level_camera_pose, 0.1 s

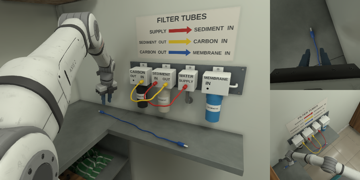R -189 386 875, -16 96 21, 73 -2 69, 29. Camera 483, -2 35 94, 100 6 0
R453597469484596521573498569029

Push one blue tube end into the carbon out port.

R447604474482597517563498578029
